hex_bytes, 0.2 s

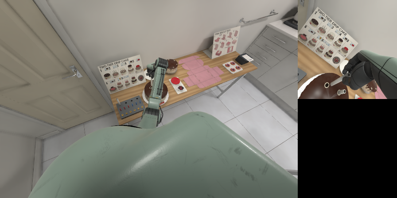R 24 713 645, 5 100 2, -40 0 91, 7, tips 19 42 148, 31 67 150, 8 70 150, -14 50 73. Base. Head -44 60. Camera 1751, 0 87 50, 100 0 0

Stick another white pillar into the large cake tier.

8677D0854800800800FFF800800800800800800800800800800800800800800800800800
